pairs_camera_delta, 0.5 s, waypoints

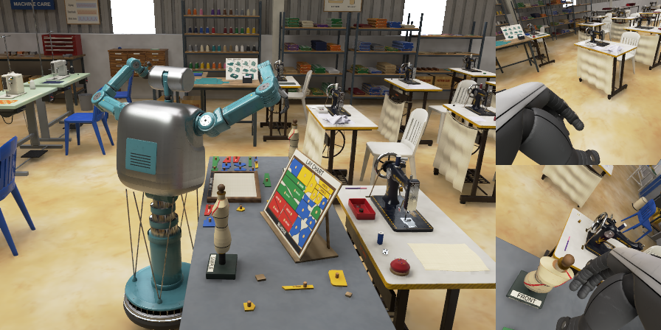R 155 -288 2294, -19 91 37, 94 28 -19, 37, tips 15 21 124, 24 73 125, 6 72 125. L -508 -455 2630, 54 83 12, -27 31 -91, 19, tips 15 -23 124, 16 -71 125, 7 -43 74. Base. Camera 854, 1 -94 -33

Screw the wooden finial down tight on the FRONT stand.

R: position x=-66 y=-10 z=-14 rotation rx=+0.6 ry=-23.9 rz=-7.9 grip=-1 thumb thumb_x=-1 thumb_y=-1 thumb_z=+0 index index_x=+1 index_y=-1 index_z=+0 middle middle_x=+0 middle_y=+0 middle_z=+0 | L: position x=+0 y=+1 z=+0 grip=+1 thumb thumb_x=+0 thumb_y=+0 thumb_z=+0 index index_x=+0 index_y=+1 index_z=+0 middle middle_x=+0 middle_y=+0 middle_z=-1 | base forward=+0 left=+0 turn_left=+0.0
